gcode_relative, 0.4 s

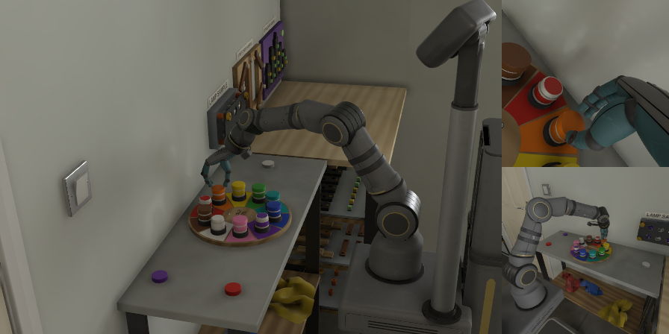R 576 -141 77, 1 0 -100, 99 13 1, 30, tips 12 18 104, 17 60 105, 4 60 105. Base. Camera -4 1459 952, 26 -86 -44, -96 -27 -4

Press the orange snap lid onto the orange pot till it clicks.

G91 G1 X0.5 Y-0.4 Z-3.7 A0.2 B0.5 C0.0 S14.6
M100 (thumb) 0.1 4.5 0.2
M100 (index) 0.0 -4.3 0.1
M100 (middle) 0.0 -4.2 0.1
